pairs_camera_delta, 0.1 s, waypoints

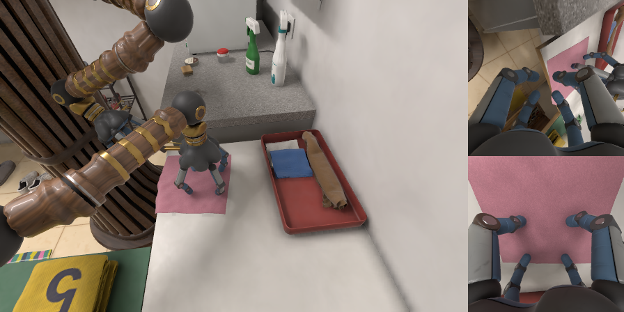R -95 76 726, 5 68 73, 75 -51 42, 111, tips 0 -66 179, 66 0 179, 0 65 179, -65 -1 179. L -318 -22 779, 68 61 41, 67 -75 -1, 45, tips 0 32 179, 32 0 179, 0 -32 179, -33 0 179. Base. Camera 1419, -5 -68 -74

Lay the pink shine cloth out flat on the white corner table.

R: position x=+10 y=+1 z=+2 rotation rx=+0.3 ry=+0.1 rz=+0.8 grip=+3 thumb thumb_x=+0 thumb_y=+0 thumb_z=+0 index index_x=+0 index_y=+1 index_z=+1 middle middle_x=-1 middle_y=+2 middle_z=+1 ring ring_x=-1 ring_y=+2 ring_z=+0 | L: position x=+0 y=+0 z=+0 rotation rx=+0.0 ry=-0.4 rz=+0.0 thumb thumb_x=+0 thumb_y=+0 thumb_z=+0 index index_x=-1 index_y=+0 index_z=+0 middle middle_x=+0 middle_y=+0 middle_z=+0 ring ring_x=+2 ring_y=+0 ring_z=+0 | base forward=+0 left=+0 turn_left=+0.0
